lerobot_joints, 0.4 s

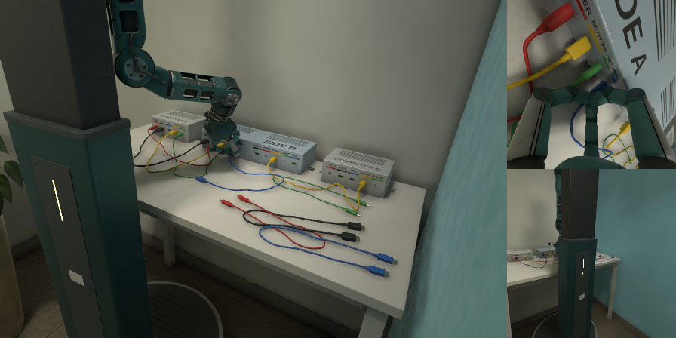R joints 36 -6 88 26 -91 19, 364 -123 34, 48 -16 -87, 34 -87 35, 0, tips 0 -10 137, 5 3 134, -9 5 137. Torso joints 840. Base. Camera -530 -605 454, 82 37 -43, 43 -90 5
{"j1.pos": 36.4, "j2.pos": -6.4, "j3.pos": 87.7, "j4.pos": 26.2, "j5.pos": -90.6, "j6.pos": 18.7, "grip.pos": 0, "thumb_x.pos": 0.0, "thumb_y.pos": -9.7, "thumb_z.pos": 136.9, "index_x.pos": 4.7, "index_y.pos": 2.7, "index_z.pos": 134.1, "middle_x.pos": -9.0, "middle_y.pos": 5.2, "middle_z.pos": 137.1, "t1.pos": 840.4, "forward.pos": 0.0, "left.pos": 0.0, "turn_left.pos": 0.0}

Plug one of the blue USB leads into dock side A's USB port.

{"j1.pos": 34.6, "j2.pos": -3.6, "j3.pos": 85.1, "j4.pos": 26.6, "j5.pos": -89.4, "j6.pos": 20.2, "grip.pos": 4, "thumb_x.pos": 0.0, "thumb_y.pos": 7.2, "thumb_z.pos": 124.0, "index_x.pos": -11.1, "index_y.pos": -7.2, "index_z.pos": 118.2, "middle_x.pos": 12.0, "middle_y.pos": -6.8, "middle_z.pos": 117.1, "t1.pos": 840.4, "forward.pos": 0.1, "left.pos": 0.0, "turn_left.pos": 0.0}
